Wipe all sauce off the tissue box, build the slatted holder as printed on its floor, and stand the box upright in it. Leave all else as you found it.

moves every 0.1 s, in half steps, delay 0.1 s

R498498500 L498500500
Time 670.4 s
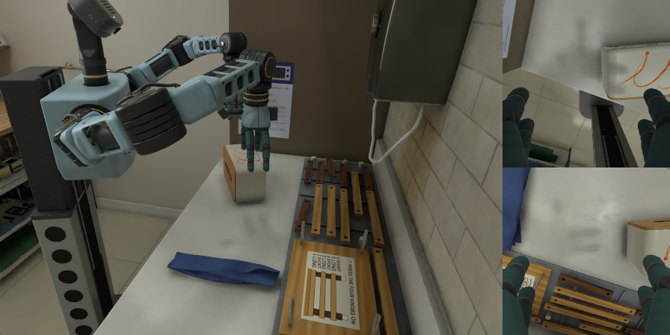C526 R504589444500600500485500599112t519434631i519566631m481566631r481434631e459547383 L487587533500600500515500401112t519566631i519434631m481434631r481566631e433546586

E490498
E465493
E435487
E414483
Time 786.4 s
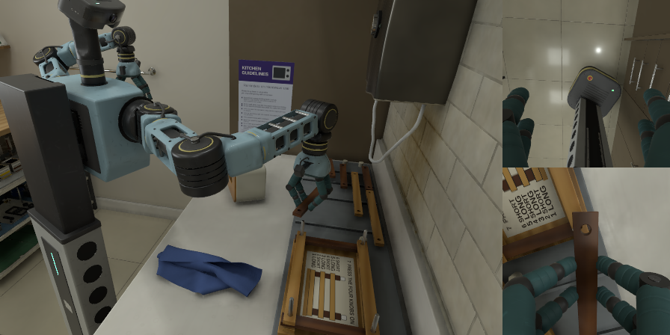C526 R538614427498600495416501555015t518485629i519516630m481517630r481485630e479569386 L386587572500600500599500483112t519566631i519434631m481434631r481566631e313557574

R490498396502550498500e446502475
R492498395502550498500e453506479
R492498395502550498500
R492498393500550498500
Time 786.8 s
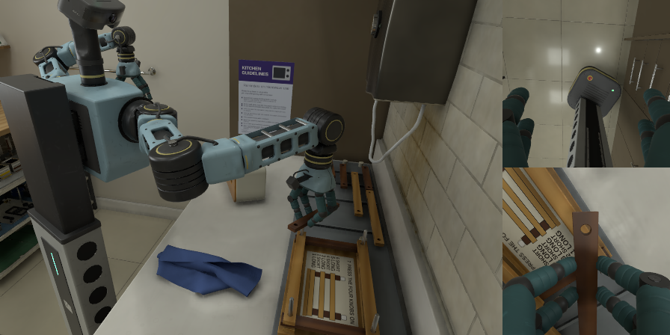C526 R537614410498600497435501576015t518485629i519516630m481517630r481485630e470569382 L386587572500600500599500483112t519566631i519434631m481434631r481566631e313557574

R490500394500550498500
R490500396500550498500
R490498396502550498500
R490498396502550498500e474504493
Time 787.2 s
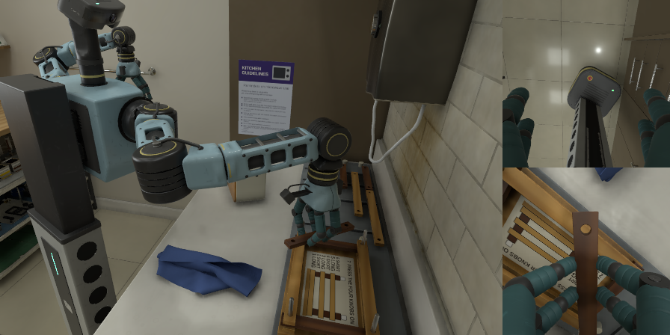C526 R536614393498600498458501591015t518485629i519516630m481517630r481485630e464569380 L386587571500600500599500483112t519566631i519434631m481434631r481566631e313557574

R490498396500550498500
R492500395500550498500
R493498397500550498500
R492498395499550496500
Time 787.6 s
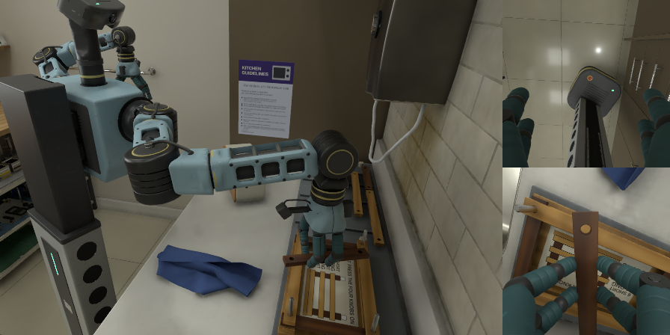C526 R535614376499600500485500599015t518485629i519516630m481517630r481485630e461569379 L386587571500600500599500483112t519566631i519434631m481434631r481566631e313557574

R490498396499550496500
R491500400499548496500e511500502
R493504420500538498500e513506503
R494508442500528498500
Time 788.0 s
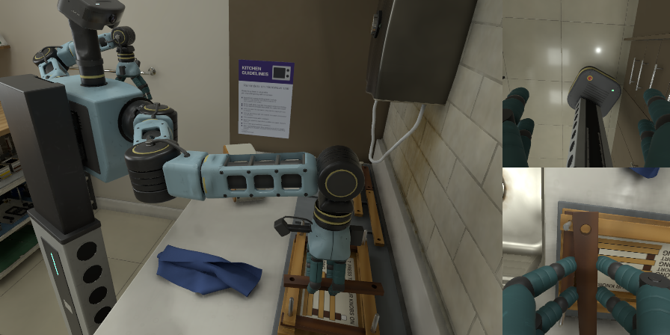C526 R534614360500600500512500599015t518485629i519516630m481517630r481485630e461568379 L385587571500600500599500483112t519566631i519434631m481434631r481566631e314558574

R497508468
hold
hold
hold
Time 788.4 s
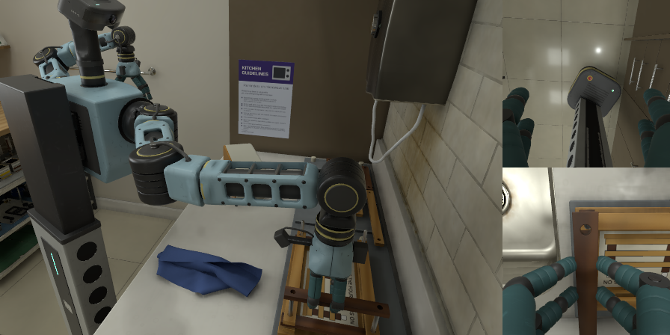C526 R534615354501600500521499598015t518485629i519516630m481517630r481485630e462569379 L386587571500600500599500483112t519566631i519434631m481434631r481566631e314558574

hold
R498500502500502498500
R496504503499504496500
R497508505499504496500
R496512503
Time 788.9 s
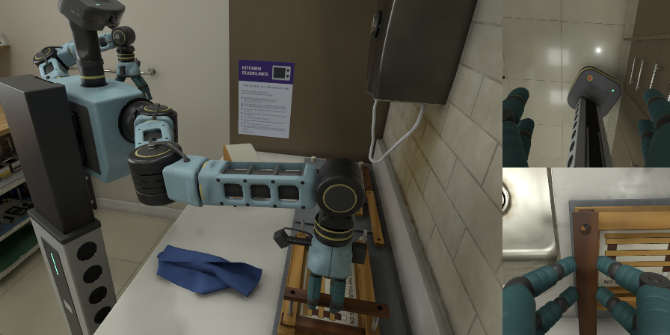C526 R534616354502600500523500597015t518485629i519516630m481517630r481485630e462569379 L386587571500600500599500483112t519566631i519434631m481434631r481566631e314558574

R496512503500502498500
R498512502
R498512500
R498512500
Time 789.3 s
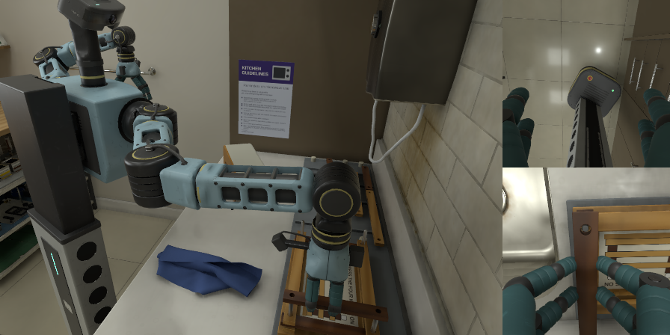C526 R534618355503600500524500597015t518485629i519516630m481517630r481485630e460570379 L386587571500600500599500483112t519566631i519434631m481434631r481566631e314558574

R498510500
R498506500
hold
R498500500
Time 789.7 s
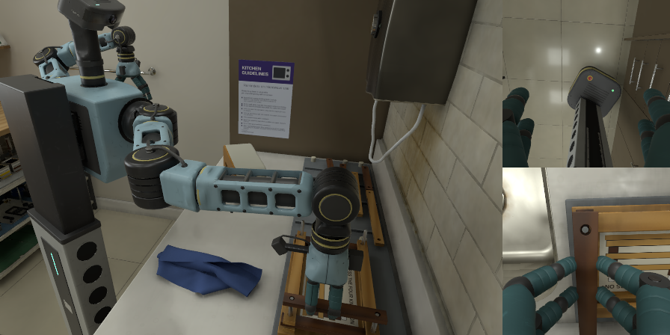C526 R534620354503600500524500597015t518485629i519516630m481517630r481485630e460571379 L386587571500600500599500483112t519566631i519434631m481434631r481566631e314558574

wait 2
R496518501
R496534501t501520491m500466480
R496544501500498500500
R498540500t500515494i500474486m500473486r500526486
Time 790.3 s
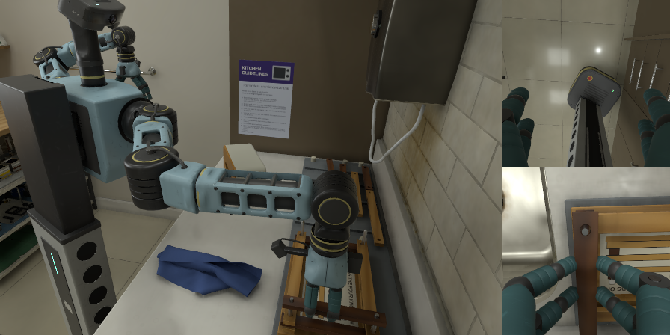C526 R534622355503600500524500597015t518485630i519516630m481517630r481485630e460571378 L386587571500600500599500483112t519566631i519434631m481434631r481566631e314558574

R498528500t500505498i500490496m500490496r500509496
Rt499499500i500501500m500501500r500499500
Rt500497500i500503500m500503500r500497500
Ri500503500m500503500
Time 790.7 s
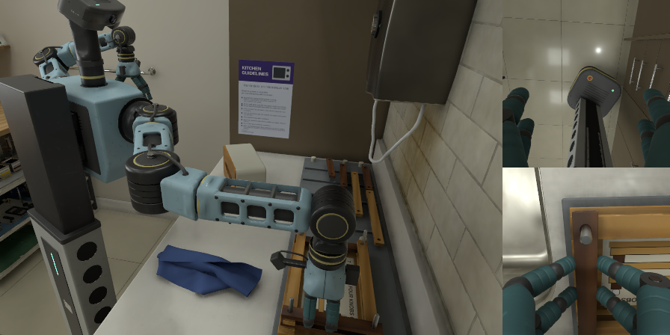C526 R534628354503600500523500597018t518483630i519517630m481518630r481483631e460573378 L386587571500600500599500483112t519566631i519434631m481434631r481566631e314558574

hold
R498494500
R498472502t500499500i500501500m500501500r500497500
R500450508t500498501i500502501m500501501
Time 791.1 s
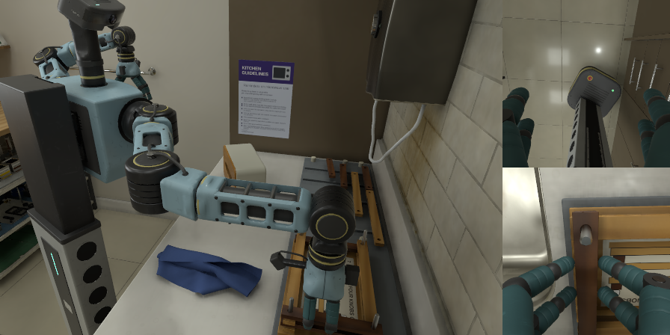C526 R534627354503600500523500597023t519481630i519520630m481520630r481481630e460573378 L386587571500600500599500483112t519566631i519434631m481434631r481566631e314558574

R505446534498490502500t500497501m500502501e504484501
R514456565498478502500r500498501e502492502
R522474597498466502500i500501500
R529486621498460502500
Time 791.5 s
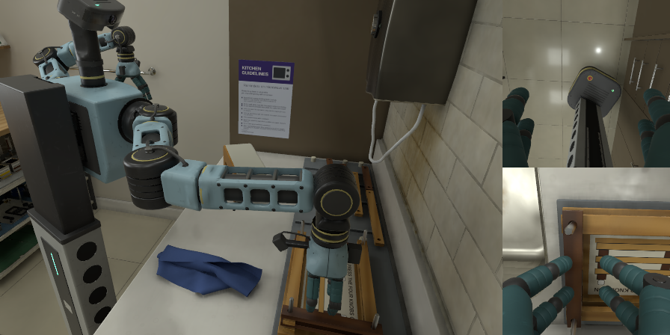C526 R535620361502600499516501599027t519478631i519522631m481522631r481478631e460571378 L385587571500600500599500483112t519566631i519434631m481434631r481566631e314558574

R535494636498456502500
R534498642498454502500e539502510
R535500646499452504500e546506515
R535500646501452504500
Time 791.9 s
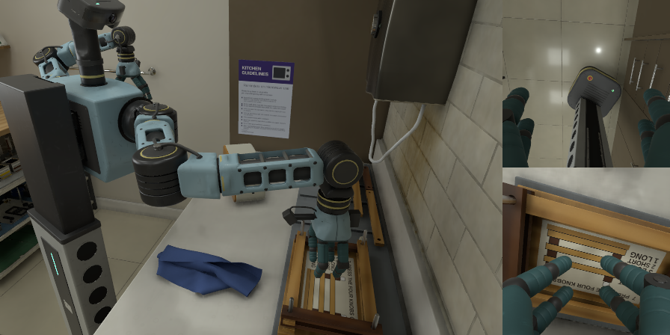C526 R541619382501600498492502600028t519478631i519522631m481522631r481477631e463570379 L386587571500600500599500483112t519566631i519434631m481434631r481566631e314557574

R534500644501452504500
R534498644500452502500
R535498646498452502500
R533498646498452502500e581506544
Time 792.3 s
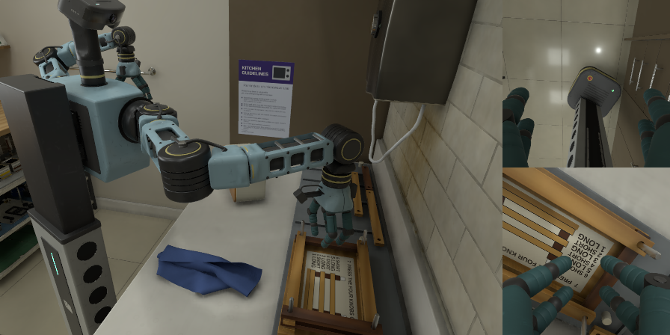C526 R547619405499600497466503594028t519478631i519522631m481522631r481477631e473570383 L386587571500600500599500483112t519566631i519434631m481434631r481566631e314558574

R532500644498452502500
R534500644500452502500
R534498644500452502500
R534498644500452502500
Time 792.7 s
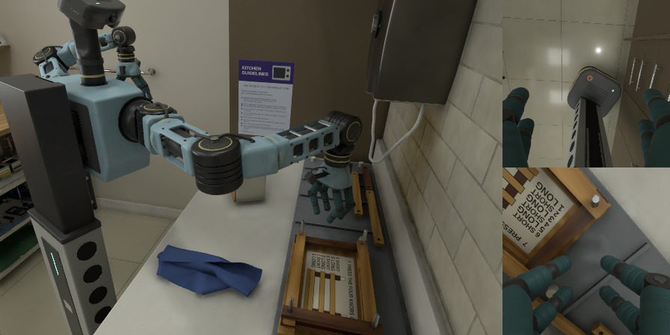C526 R553619428498600495442503581028t519478631i519522631m481522631r481477631e486570391 L386587572500600500599500483112t519566631i519434631m481434631r481566631e313557574

R532498644498452502500
R532500642498452502500
R532500644498452502500
R532498644500452502500
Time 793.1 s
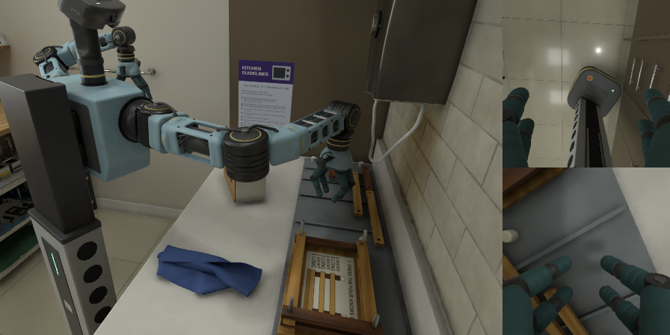C526 R559619452498600494422502563028t519478631i519522631m481522631r481477631e499571404 L386587572500600500599500483112t519566631i519434631m481434631r481566631e313557574

R532498644500452502500
R532498644500452502500
R532498644498452500500
R531500641498452500500
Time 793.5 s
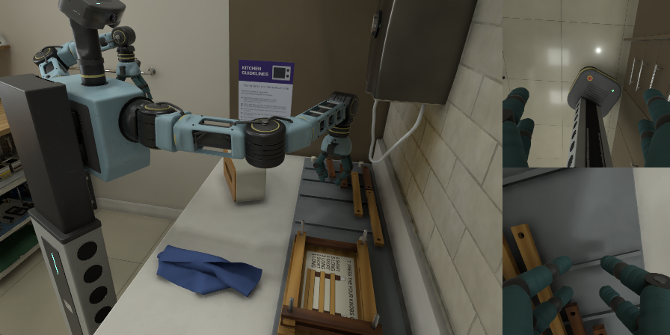C526 R564619475497600493408500540028t519478631i519522631m481522631r481477631e509572424 L386587572500600500599500483112t519566631i519434631m481434631r481566631e313557574

R528502623498456500500
R521508602500464500500
R514522569500476498500
R508534539
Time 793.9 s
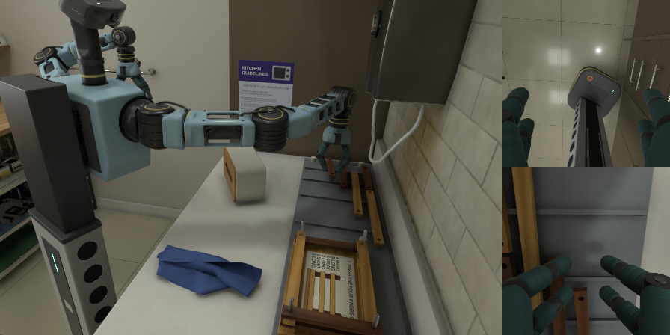C526 R569620495497600491402499518028t519478631i519522631m481522631r481477631e513573447 L386587572500600500599500483112t519566631i519434631m481434631r481566631e313557574

R505530515
hold
R500508500
hold
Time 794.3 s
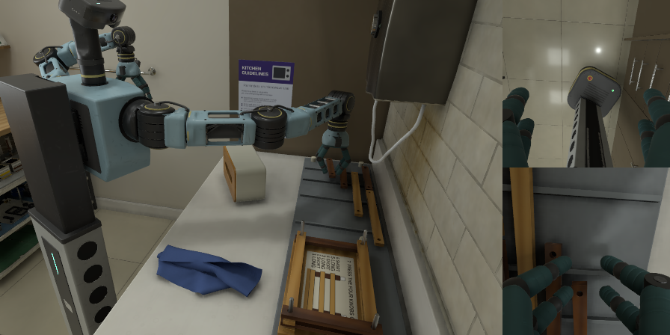C526 R570625498499600491401500514028t519478631i519522631m481522631r481477631e512574453 L386587572500600500599500483112t519566631i519434631m481434631r481566631e313557574

hold
R498498498
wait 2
R497496496
hold
R497498496
